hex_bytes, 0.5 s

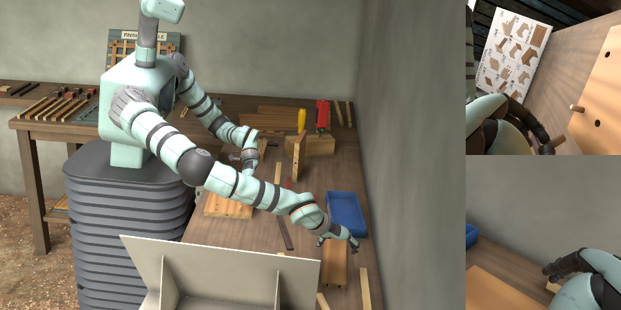R 300 827 1238, 8 91 42, 98 0 -19, 81, tips 13 -7 104, 18 87 105, 3 87 105. L 81 832 1528, 30 91 -29, 24 22 95, 0, tips 15 -29 90, 16 -45 92, 5 -37 56. Base. Camera 893, 1 41 91, 100 -2 0

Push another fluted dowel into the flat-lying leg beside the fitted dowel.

8008008008008008000008008008008008008008008008008B07B778A8C1473AB7FFF800800800800800800800800800800800800
